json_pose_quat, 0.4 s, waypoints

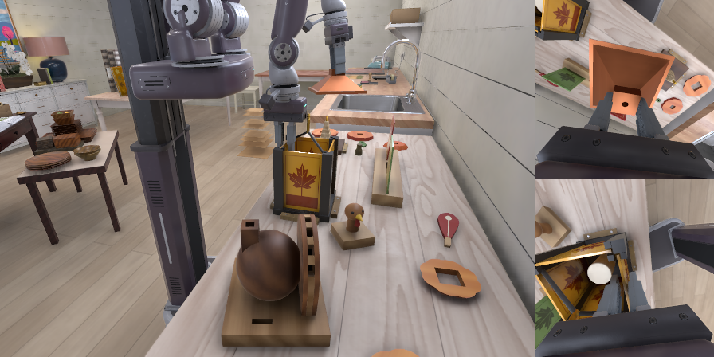R 258 -201 156, 1 0 -100, -97 24 -1, 18. L 413 73 315, 13 -3 -99, -11 99 -5, 41. Base. Camera 275 -907 406, -8 90 -43, 100 8 -3
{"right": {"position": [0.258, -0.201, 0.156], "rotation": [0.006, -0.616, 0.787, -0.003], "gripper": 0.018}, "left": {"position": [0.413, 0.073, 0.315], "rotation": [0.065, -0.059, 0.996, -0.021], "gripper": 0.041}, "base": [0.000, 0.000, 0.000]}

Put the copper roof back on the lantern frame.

{"right": {"position": [0.243, -0.222, 0.218], "rotation": [-0.001, -0.590, 0.808, 0.001]}, "left": {"position": [0.390, -0.002, 0.327], "rotation": [0.064, -0.031, 0.997, -0.029], "gripper": 0.031}}
